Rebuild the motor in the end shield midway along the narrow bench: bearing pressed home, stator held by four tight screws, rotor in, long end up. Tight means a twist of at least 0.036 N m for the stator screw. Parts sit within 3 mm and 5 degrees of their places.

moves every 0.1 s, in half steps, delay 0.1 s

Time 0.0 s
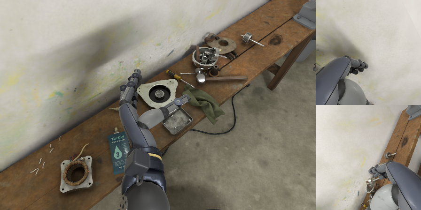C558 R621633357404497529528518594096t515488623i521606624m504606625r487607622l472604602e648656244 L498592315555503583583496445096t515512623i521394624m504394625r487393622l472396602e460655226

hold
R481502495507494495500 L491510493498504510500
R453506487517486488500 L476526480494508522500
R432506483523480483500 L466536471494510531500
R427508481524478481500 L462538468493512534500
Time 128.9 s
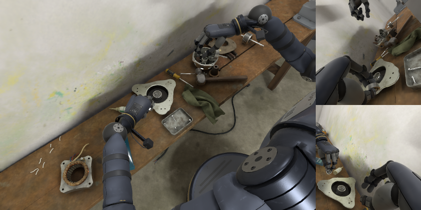C558 R535650397454587479411454505010t515534625i524560626m507559626r490540566l478539560e641663387 L484683356512585551459551424005t515463624i524443626m506442625r490457556l478458551e483639237

L493506468514468487500
L491510469514468487500
L491518469514470487500
L491524469513472490500
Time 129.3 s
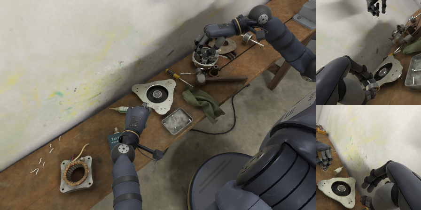C558 R535650397454587479411454505010t515534625i524560626m507559626r490540566l478539560e641663387 L482684350507578562483562424005t515463624i524443626m506442625r490457556l478458551e494644227

L492530475509478492500
L491530484507484495500
L493528490503488497500e534524498
L497526493501492497500e524516501
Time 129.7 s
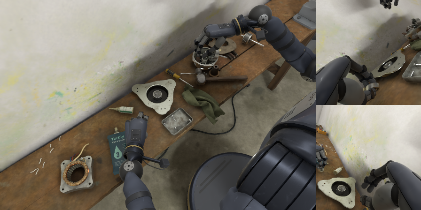C558 R535650397454587479411454505010t515534625i524560626m507559626r490540566l478539560e641663387 L479690345501574568498568427005t515463624i524443626m506442625r490457556l478458551e506652224

L498522496e515514504
L500514500e509510505
L500506500i498507497e503504503
L500502500e501500502
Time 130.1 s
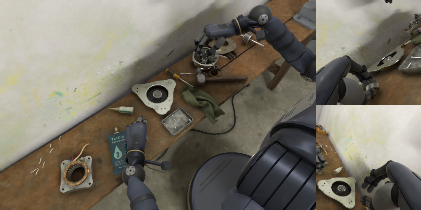C558 R535650397454587479411454505010t515534625i524560626m507559626r490540566l478539560e641663387 L479694344500573568500568427005t515463624i524443626m506442625r490457556l478458551e508654225

hold
hold
Lt501494498i499503499m500502499
L500502500t500499500i500501500m500501500
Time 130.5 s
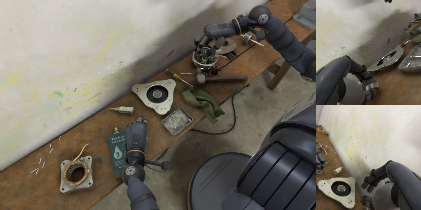C558 R535650397454587479411454505010t515534625i524560626m507559626r490540566l478539560e641663387 L479694344500573568500568427006t515464624i524443625m506442625r490457556l478458551e508654225

L500502496t500501500i500499500m500499500
L501500491t500503500i500498500m500497500
L501500491t500503500i500496500m500496500
L500498489t500503500
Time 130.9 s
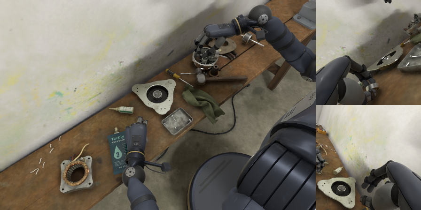C558 R535650397454587479411454505010t515534625i524560626m507559626r490540566l478539560e641663387 L479694343500573568500568427011t515467624i524441625m506439625r490457556l478458551e509653224

L500498489
L499498487
L501498487
L501496487
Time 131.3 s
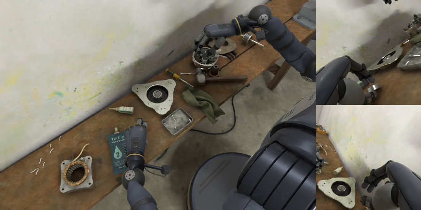C558 R535650397454587479411454505010t515534625i524560626m507559626r490540566l478539560e641663387 L479694340500573568500568427015t515469624i524439626m506438625r490457556l478458551e510653222

L500494485i500499500r500501501l500500501
L500496485r500500503l500501501
L501498491r500501504l501502505
Lr500501503l501503505
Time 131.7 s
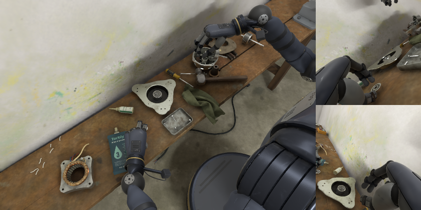C558 R535650397454587479411454505010t515534625i524560626m507559626r490540566l478539560e641663387 L479693338500573568500568427016t515469624i524438626m506438625r490457558l478459552e511652220

Lr500502506l501501506
hold
Lr500501505l500500503
Lr500500502e511510504
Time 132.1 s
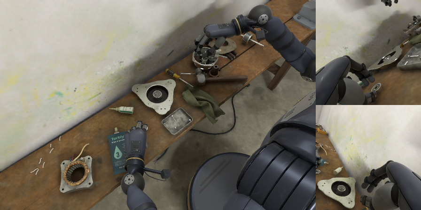C558 R535650397454587479411454505010t515534625i524560626m507559626r490540566l478539560e641663387 L479693338500573568500568427016t515469624i524438626m506438625r490460564l479461558e511652220

Le525522509
Lr500500501e535528511
Le539530516
Lt500501500i500499500m500499500e541532519
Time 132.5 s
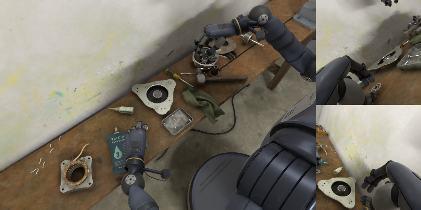C558 R535650397454587479411454505010t515534625i524560626m507559626r490540566l478539560e641663387 L479693338500573568500568427016t515469624i524438626m506438625r490460566l479461559e518657223

L500494500494502501500t500509500i500491500m500491500
L500484504481502502500t500514500i500486500m500486500e449464483
L499478507470504502500e405430476
L500482511468504501500e385412486
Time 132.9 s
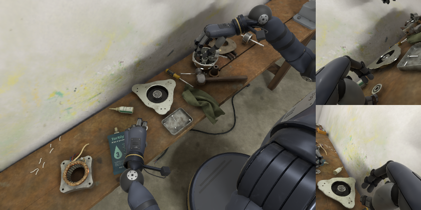C558 R535650397454587479411454505010t515534625i524560626m507559626r490540566l478539560e641663387 L479691338501581558498558419040t515480624i524426626m506425625r490460566l479461559e510651221

L501486513468504501500e392416503
L501492513468504501500e421444519
L500496515468504501500e450476530
L498498516468504501500
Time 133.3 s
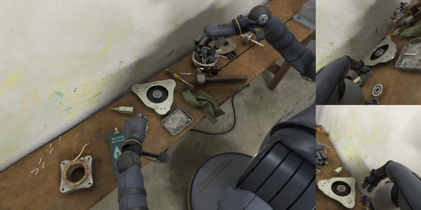C558 R535650397454587479411454505010t515534625i524560626m507559626r490540566l478539560e641663387 L479690340501593536495536407044t515483624i524424626m507424625r490460566l479461559e492639224

L499498518466502502500
L499500518466502502500
L499500518468504501500
L501500517468504501500
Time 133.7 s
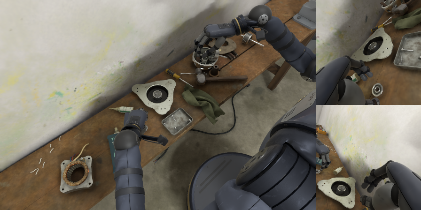C558 R535650397454587479411454505010t515534625i524560626m507559626r490540566l478539560e641663387 L479690343501599512492512401044t515483624i524424626m506424625r490460566l479461559e487642235

L501500513477502501500
hold
hold
hold
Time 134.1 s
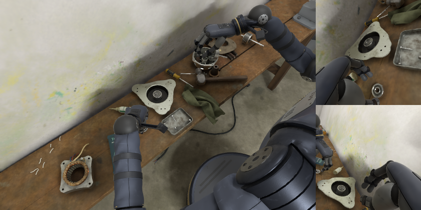C558 R535650397454587479411454505010t515534625i524560626m507559626r490540566l478539560e641663387 L479690344500600502492502400044t515483624i524424626m506424625r490460566l479461559e486644241

hold
L500510500
L500520500
L502524499
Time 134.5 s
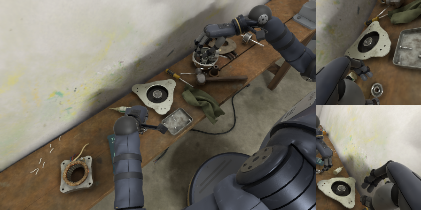C558 R535650397454587479411454505010t515534625i524560626m507559626r490540566l478539560e641663387 L479692344500600502491502400044t515483624i524424626m506424625r490460566l479461559e486644240

L500522500
L500520500
L500516500
hold
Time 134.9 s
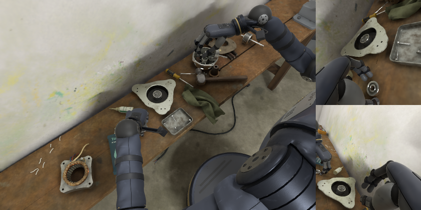C558 R535650397454587479411454505010t515534625i524560626m507559626r490540566l478539560e641663387 L479697344500600502491502400044t515483624i524424626m506424625r490460566l479461559e487646241

L502502499
hold
L500500500
Lt501495500i500505500m500504500
Lt500494500m500505500
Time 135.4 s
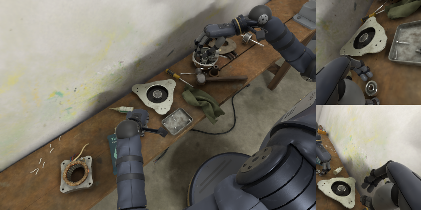C558 R535650397454587479411454505010t515534625i524560626m507559626r490540566l478539560e641663387 L479697344500600502492502400044t515483624i524424626m506424625r490460566l479461559e487646241

Li500506500m500505500
Lt500495500i500506500m500505500
Lt500496500i500506500m500505500
Lt500496500i500506500m500505500
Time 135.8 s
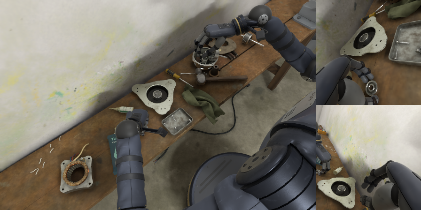C558 R535650397454587479411454505010t515534625i524560626m507559626r490540566l478539560e641663387 L479697344500600502492502400030t515477624i524431626m506430625r490460566l479461559e487646241

Lt500495500i500506500m500505500
Lt500501500i500501500m500505500
Lt500496499i499503499m500501499
Lt501490497i499505498m500502498r500500498l500500499
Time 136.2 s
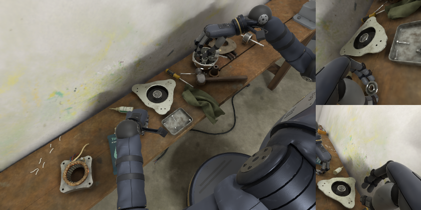C558 R535650397454587479411454505010t515534625i524560626m507559626r490540566l478539560e641663387 L479697344500600502492502400027t515477625i524434626m507435626r490460566l479461559e487646241

Lt501484496i499507498m500504498r500500497l501500497
Lt501486497
Li499508498r500500497l501499497
L500498500t502487497m499506498r500500497l501499498
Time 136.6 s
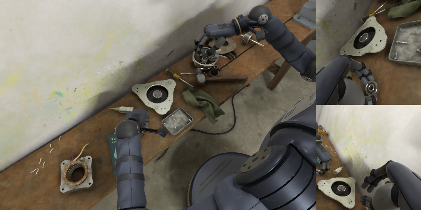C558 R535650397454587479411454505010t515534625i524560626m507559626r490540566l478539560e641663387 L479697344500600502492502400025t514474624i524435626m507434625r490460563l479461557e487646241

L501486502l500500498
L503472507t502486497r500500497l500500498
L508460518l500500498
L513456529502500499500i498509498r500499497l500499498
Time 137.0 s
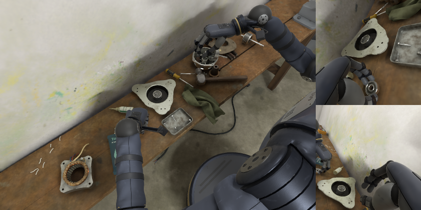C558 R535650397454587479411454505010t515534625i524560626m507559626r490540566l478539560e641663387 L479693345500600502492502400024t515474624i524435626m506434625r490460560l479460554e486645242

L516464543l500499498
L519476555
L522488562r499499498l500499499
L521496565
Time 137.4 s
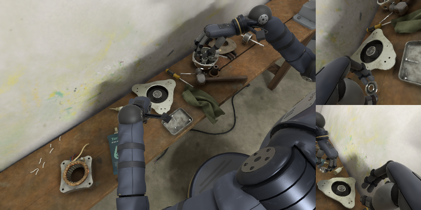C558 R535650397454587479411454505010t515534625i524560626m507559626r490540566l478539560e641663387 L483686355501600503492503400025t515474624i523435626m506434625r490459558l479459552e485649253

L521500565503500501500
L521502565
L522500567r500498499
L522500567
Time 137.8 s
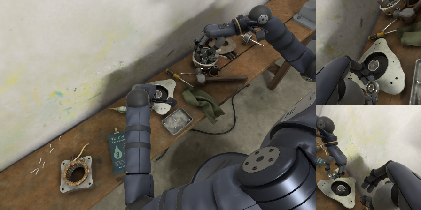C558 R535650397454587479411454505010t515534625i524560626m507559626r490540566l478539560e641663387 L488687369500600504491504400024t515474624i523435626m506434625r490458556l478459551e487653267

L522502562
L519504555
L513510536
L506518515
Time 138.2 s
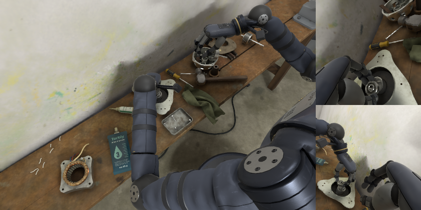C558 R535650397454587479411454505010t515534625i524560626m507559626r490540566l478539560e641663387 L492687382500600504491504400024t515474624i523435626m506434625r490457556l478459551e490654278

L501514502
hold
hold
L500506500499500498500
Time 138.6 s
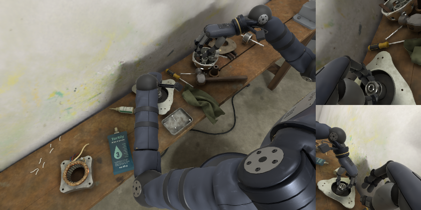C558 R535650397454587479411454505010t515534625i524560626m507559626r490540566l478539560e641663387 L492690383500600504491504400024t515474624i523435626m506434625r490457556l478459551e490655278

L500510500498500496500
hold
hold
hold
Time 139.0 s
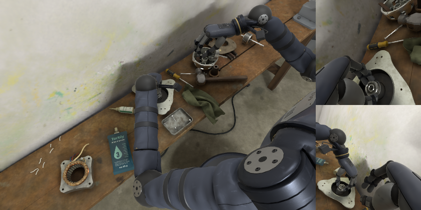C558 R535650397454587479411454505010t515534625i524560626m507559626r490540566l478539560e641663387 L492691383502600503491503400024t515474624i523435626m506434625r490457556l478459551e491655279

L503500501
hold
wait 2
L500498500499500498500
hold
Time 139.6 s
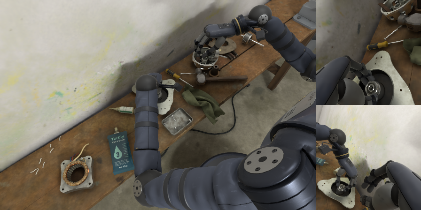C558 R535650397454587479411454505010t515534625i524560626m507559626r490540566l478539560e641663387 L493691383502600503491503400024t515474624i523435626m506434625r490457556l478459551e491655279

L498498501499500498500t501486496i499509497
hold
hold
hold
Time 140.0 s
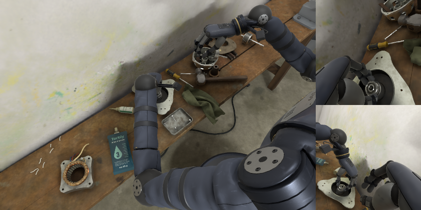C558 R535650397454587479411454505010t515534625i524560626m507559626r490540566l478539560e641663387 L492691383503600502491503400024t514474624i524435626m506434625r490457556l478459551e490655279

L502500499501500502500
L502502499502500504500
hold
L499502498499500503500
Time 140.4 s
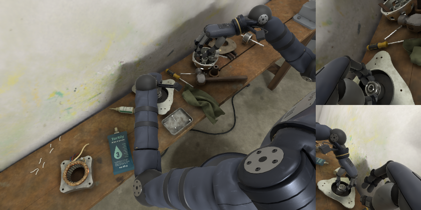C558 R535650397454587479411454505010t515534625i524560626m507559626r490540566l478539560e641663387 L492691383502600503491503400024t514475624i524435625m506435625r490457556l478459551e491655279

L499502498499500503500
hold
hold
L502500499
hold
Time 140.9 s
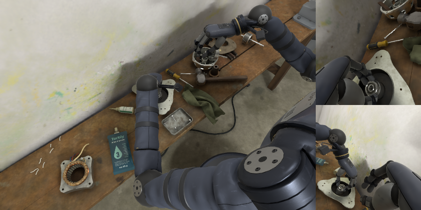C558 R535650397454587479411454505010t515534625i524560626m507559626r490540566l478539560e641663387 L492691383500600503491503400024t514475624i524435625m506435625r490457556l478459551e491655279

hold
hold
L501500502
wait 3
Lt501493499i499504499m500503499
Lt500499500i500501500m500501500
Lt500501500i500498500m500498500
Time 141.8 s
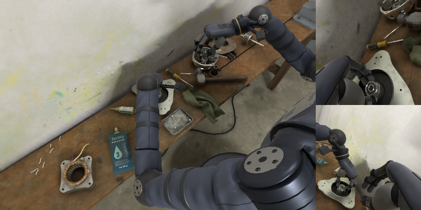C558 R535650397454587479411454505010t515534625i524560626m507559626r490540566l478539560e641663387 L493691383501600503491503400026t514476624i524435626m506435625r490457556l478459551e491655279

Lt500502500i500497500m500497500
Lt500503500i500496500m500496500
Lt500504500i500496500m500496500
hold
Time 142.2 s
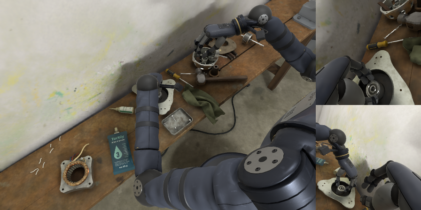C558 R535650397454587479411454505010t515534625i524560626m507559626r490540566l478539560e641663387 L493691383501600503491503400034t514479624i524430626m506430625r490457556l478459551e491655279

Lt501500500i500497500m500498500r500502504l500501502
Lr500501503l500502505
Lm500499500r500502507l500501504
Lr500501504
Lr500500504l501500502
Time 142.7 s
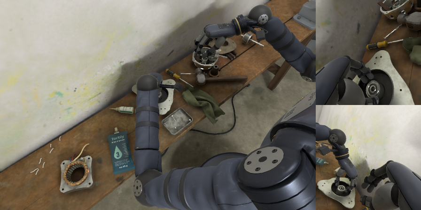C558 R535650397454587479411454505010t515534625i524560626m507559626r490540566l478539560e641663387 L493691383501600503491503400036t515479624i524428626m506428625r490459561l478460555e491655279

Lr500500502
Lr500500502
Lr500500502l500500502
L500496500498500501500t500495500i500506500m500504500r500501502l500501503
L497492499496500502500
L498492501496500500500t500495500i500506500m500504501
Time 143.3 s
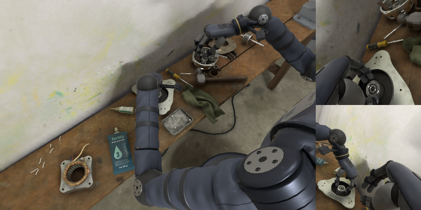C558 R535650397454587479411454505010t515534625i524560626m507559626r490540566l478539560e641663387 L492691383500600502491502400031t515477624i524431626m506430625r490459566l478461559e490655280

L498494501t500496500i500506499m500504500
L500496500t500496500i500506500m500505500
L500496500t500496500i500506500m500505500
Lt500496500i500505500m500505500
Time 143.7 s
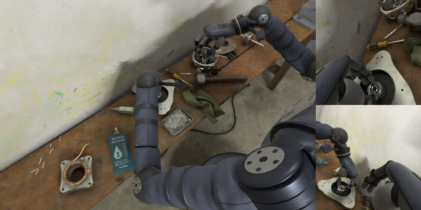C558 R535650397454587479411454505010t515534625i524560626m507559626r490540566l478539560e641663387 L492690383500600500491500400019t515471624i524438626m506435625r490460566l478461560e490654280

L500498500t500496500i500506500m501505500
Lt500496500i500506500m501505500
L500502500t500495500i500506500m500505500
Lt500495500i500506500m500505500
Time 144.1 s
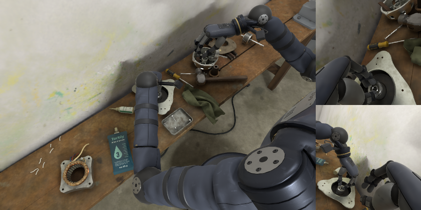C558 R535650397454587479411454505010t515534625i524560626m507559626r490540566l478539560e641663387 L492689383500600500491500400008t515467624i524445626m507441625r490460566l478461560e490654280

L500504500t500495500m500505500
L500506500t500495500m500505500
L500508500t500495500m500504500
L500508500t500498500m500501500
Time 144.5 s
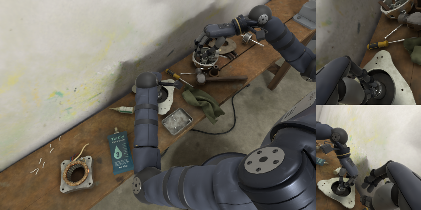C558 R535650397454587479411454505010t515534625i524560626m507559626r490540566l478539560e641663387 L492691383501600500491500400000t515461625i524450626m506448626r490460566l478461560e490654280

L500508500t501490496i498505497m499505497r500500499l501499499
L499512498t502480492i497510496m499510495r500500497l501499498
L500516500t505464480i495517491m498517490l501500497
L500516500498500501500t505464479i495517491m498516490r500500497l501500497
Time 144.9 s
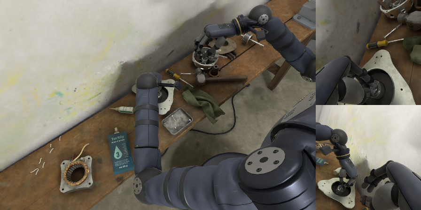C558 R535650397454587479411454505010t515534625i524560626m507559626r490540566l478539560e641663387 L492691383500600501492501400000t515458624i523451625m506451624r490460564l479460558e490655280

Lr500500497
R499500503 Lr500500497l500500498
Lt505467481r500500497l500500498
Lr500500497l500500498
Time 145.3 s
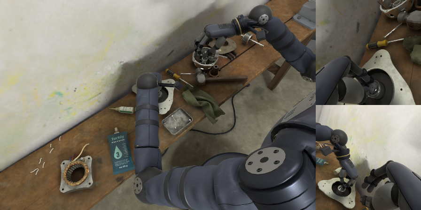C558 R535650397454586479411454505010t515534625i524560626m507559626r490540566l478539560e641663387 L492691383500600501491501400000t515455623i523453624m506453623r490460561l479461555e491655280

L498504496r500499497l500499498
L498490496l500499498
L499470492503500503500t505472484i496515492m498512492r500499498l500499498
L495448483514500507500r500499499
